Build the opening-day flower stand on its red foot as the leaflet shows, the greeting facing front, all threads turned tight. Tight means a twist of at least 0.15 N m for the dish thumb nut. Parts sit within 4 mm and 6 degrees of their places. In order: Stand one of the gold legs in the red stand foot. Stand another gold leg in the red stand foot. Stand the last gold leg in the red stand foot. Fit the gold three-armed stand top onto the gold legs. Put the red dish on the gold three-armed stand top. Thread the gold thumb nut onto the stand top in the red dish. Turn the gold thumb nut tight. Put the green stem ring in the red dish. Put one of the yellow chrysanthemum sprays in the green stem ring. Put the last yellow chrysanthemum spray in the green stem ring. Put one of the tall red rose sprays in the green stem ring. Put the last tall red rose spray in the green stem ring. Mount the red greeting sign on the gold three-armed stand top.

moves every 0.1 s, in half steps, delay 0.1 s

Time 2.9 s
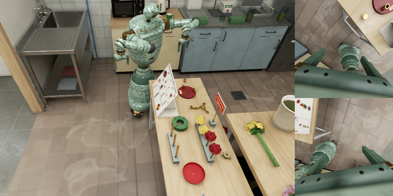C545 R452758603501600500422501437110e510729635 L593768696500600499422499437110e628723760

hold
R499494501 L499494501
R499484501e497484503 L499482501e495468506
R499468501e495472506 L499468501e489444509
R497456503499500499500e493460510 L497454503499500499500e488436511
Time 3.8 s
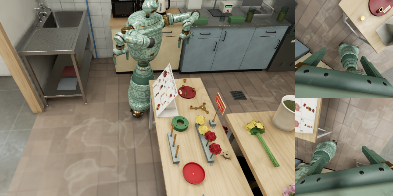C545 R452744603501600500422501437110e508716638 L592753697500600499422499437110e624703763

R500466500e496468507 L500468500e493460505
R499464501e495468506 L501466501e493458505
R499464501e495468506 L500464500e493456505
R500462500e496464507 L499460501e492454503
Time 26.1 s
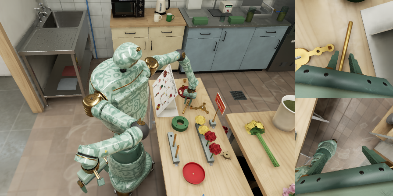C545 R454726342500600501437501422110e499698391 L598829561489596474409500542032e566715582

L500516500
hold
hold
hold
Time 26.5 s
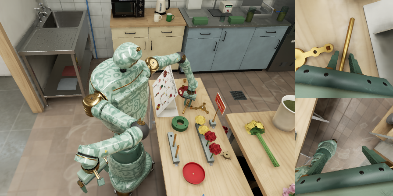C545 R454726342500600501437501422110e499698391 L598832561489596474409500542032e567717581

hold
hold
L500500500500500500468
hold
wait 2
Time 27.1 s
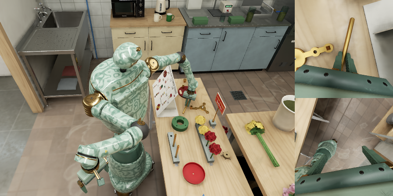C545 R454726342500600501437501422110e499698391 L598832561489596474409500542013e567717581

L499498499
L497484500
L499468501
L499460501
L499458499
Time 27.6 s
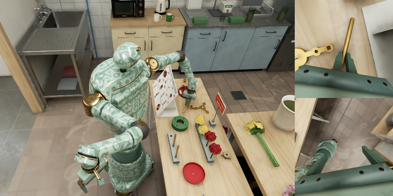C545 R454726342500600501437501422110e499698391 L598828561489596475409501542013e565713584

L499460499
L500466500
L500480500
hold
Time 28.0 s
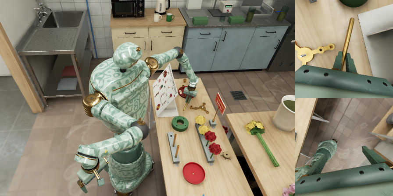C545 R454726342500600501437501422110e499698391 L598820561489596475409501542013e561709588

hold
hold
L503494511510500498500
L508486524519498493500
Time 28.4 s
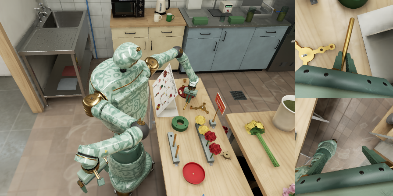C545 R454726342500600501437501422110e499698391 L598819562489597477409500542013e561709588

L513482533528496490500
L516480539535496488500
L519478541535496488500
L519476541535496488500
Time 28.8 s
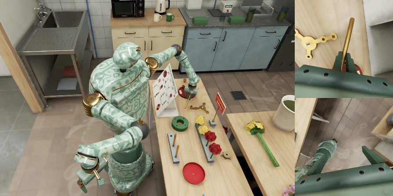C545 R454726342500600501437501422110e499698391 L602814571499600503408498538013e558706590

L518476540538498488500
L518474540538498488500
L518474543536496487500
L518474543536496487500
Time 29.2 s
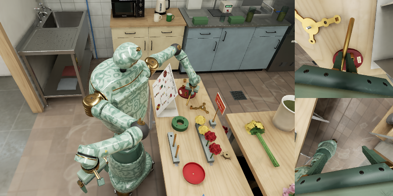C545 R454726342500600501437501422110e499698391 L606810579507596527407497536013e558705591

L518474540535496488500
L518472537535496488500
L516472539535496488500
L516472539538496488500
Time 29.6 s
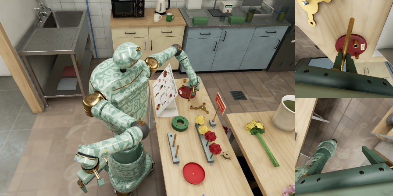C545 R454726342500600501437501422110e499698391 L610803589515583554405497532013e560706590

L516470539538496488500
L516470539535496488500
L516470539535496488500
L516470539536498489500
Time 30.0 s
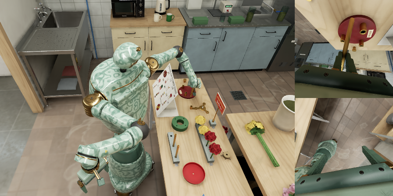C545 R454726342500600501437501422110e499698391 L614797597520564574404498528013e563709587

L516470539538498488500
L515470537536496487500
L515472537535496488500
L516474536533496490500
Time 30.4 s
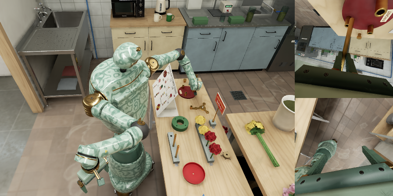C545 R454726342500600501437501422110e499698391 L617792605522543588403499525013e566713583

L512484529529498491500
L507492519519498493500
L503496511511500497500
L500498503
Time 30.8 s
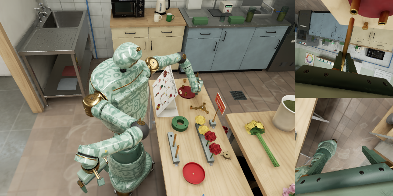C545 R454726342500600501437501422110e499698391 L619790609523527594403500524013e568717579

hold
hold
L499506499499500499500
L497514500497500497500
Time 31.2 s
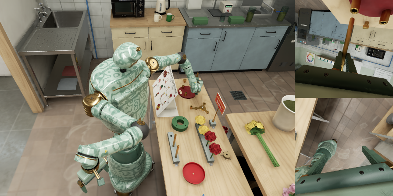C545 R454726342500600501437501422110e499698391 L619790609523527593403501524013e568717579

L497516500
L499514499499500499500
L499508499
hold
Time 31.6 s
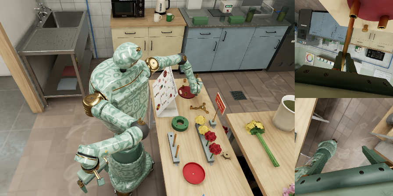C545 R454726342500600501437501422110e499698391 L619793609523528593403502524013e569718578

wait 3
L500500500
L499504501
L499508501
L500514500e509506487
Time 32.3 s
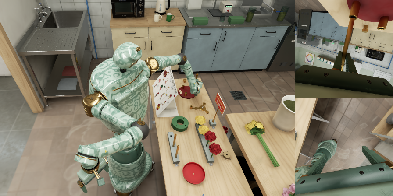C545 R454726342500600501437501422110e499698391 L618794610523528593403502524013e569719577

L499520499
L500524500
L500528500
L500524500
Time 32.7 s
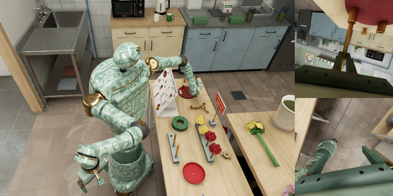C545 R454726342500600501437501422110e499698391 L618799610523528593403502523013e571722574

L500518500
L500514500
hold
hold
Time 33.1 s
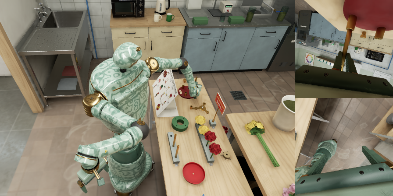C545 R454726342500600501437501422110e499698391 L618803610523528593403502523013e572725572

hold
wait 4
L500498500500500500522
hold
L499498499
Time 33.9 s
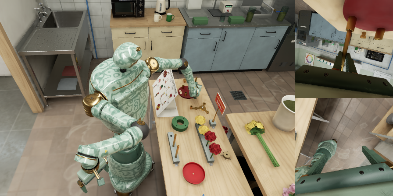C545 R454726342500600501437501422110e499698391 L618803609523528593403501523034e572725572

hold
L500484500
L500458500
L497438500499498499500
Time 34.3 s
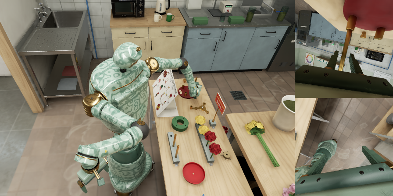C545 R454726342500600501437501422110e499698391 L619800609523528593403502524035e571721574

L497426500497498497500
L501418499493494496515
L510410495487488496500
L522406487484486494500
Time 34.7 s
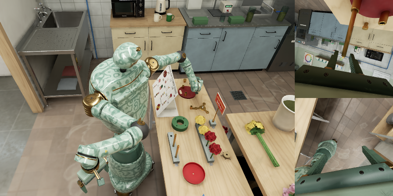C545 R454726342500600501437501422110e499698391 L619784609521532592402505520049e565711584

L533406481483486492500
L541412469484486494500
L544418456484486494500
L547426445487488494500
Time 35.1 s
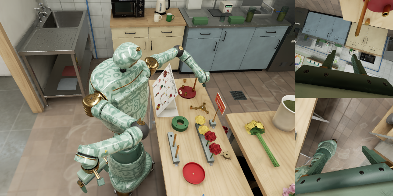C545 R454726342500600501437501422110e499698391 L626764603513543589401511509050e564706586

L546434434487488494500
L544446421487488494500
L543460413487488494500
L543474404487488494500e553498429
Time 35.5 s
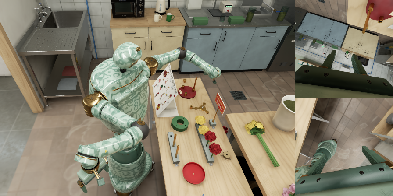C545 R454726342500600501437501422110e499698391 L636750588507553585401516499050e572707576

L541484400486490495500
L540492399485490492500
L534502399485490492500
L531506399487488494500
